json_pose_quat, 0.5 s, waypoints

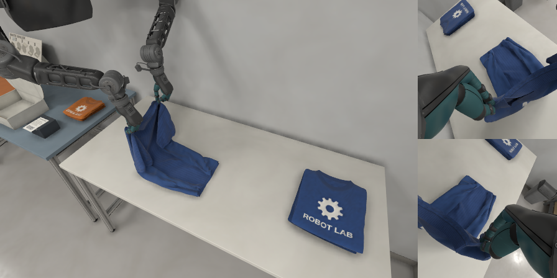R 579 -9 1100, -39 -15 -91, 85 32 -42, 0, tips 17 41 123, 22 51 126, 3 46 125, -12 46 122. L 504 188 1114, -39 -15 -91, -85 -31 42, 0, tips 16 -36 125, 22 -49 125, 4 -48 125, -13 -47 122. Base. Camera 1359 -279 1745, -53 49 -69, 68 73 0
{"right": {"position": [0.579, -0.009, 1.100], "rotation": [0.123, -0.554, -0.804, 0.178], "gripper": 0.000, "thumb": [0.017, 0.041, 0.123], "index": [0.022, 0.051, 0.126], "middle": [0.003, 0.046, 0.125], "ring": [-0.012, 0.046, 0.122]}, "left": {"position": [0.504, 0.188, 1.114], "rotation": [0.179, 0.800, -0.560, -0.120], "gripper": 0.000, "thumb": [0.016, -0.036, 0.125], "index": [0.022, -0.049, 0.125], "middle": [0.004, -0.048, 0.125], "ring": [-0.013, -0.047, 0.122]}, "base": [0.000, 0.000, 0.000]}

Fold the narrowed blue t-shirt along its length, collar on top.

{"right": {"thumb": [0.020, 0.074, 0.105], "index": [0.018, 0.026, 0.113], "middle": [0.005, 0.035, 0.118], "ring": [-0.012, 0.047, 0.122]}, "left": {"thumb": [0.020, -0.075, 0.104], "index": [0.018, -0.025, 0.113], "middle": [0.005, -0.036, 0.119]}}
